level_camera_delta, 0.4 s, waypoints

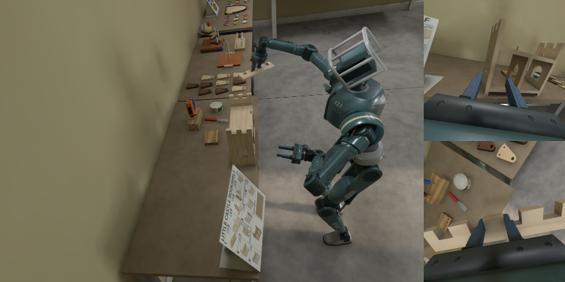R 118 1072 1797, -30 95 12, 76 16 63, 39. L 174 1233 1159, -94 -6 33, 33 0 94, 50. Base. Camera 1386, -12 68 72, 99 17 0

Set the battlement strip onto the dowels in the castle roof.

R432409394518477535490 L500500500
